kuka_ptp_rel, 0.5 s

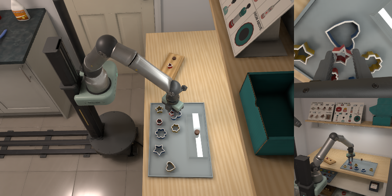R joints 46 32 23 100 -15 51 -65, 499 -251 947, 0 0 -100, 76 -65 0, 32. Torso joints 511. Camera 445 -937 2087, -6 57 -82, 100 1 -7

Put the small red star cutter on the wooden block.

PTP_REL {A1 -8.79, A2 -7.09, A3 2.24, A4 10.58, A5 1.58, A6 -3.43, A7 19.78}
GRIP(0.0)
